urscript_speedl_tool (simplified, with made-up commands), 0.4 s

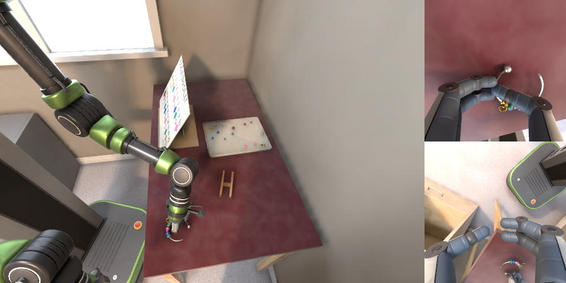R -251 642 13, 0 100 0, -68 0 73, 16, tips 0 -17 130, 12 16 130, -12 16 130. L -90 729 236, 1 100 0, -33 0 -94, 0, tips 0 3 129, 12 -6 131, -12 -6 131. Base. Camera 732, 2 77 64, 100 -2 0

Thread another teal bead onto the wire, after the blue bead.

right: speedl(in_tool([0.000, 0.000, 0.000, 0.00, 0.00, 0.00]), a=5)
right: rq_move(223)
right: set_thumb([0.000, 0.000, 0.000])
right: set_index([0.000, 0.000, 0.000])
right: set_middle([0.000, 0.000, 0.000])
left: speedl(in_tool([0.000, 0.000, 0.000, 0.00, 0.00, 0.00]), a=5)
left: rq_move(255)
left: set_thumb([0.000, 0.011, 0.002])
left: set_index([0.000, -0.008, 0.001])
left: set_middle([0.000, -0.010, 0.002])
set_base([0.000, 0.000, 0.000])
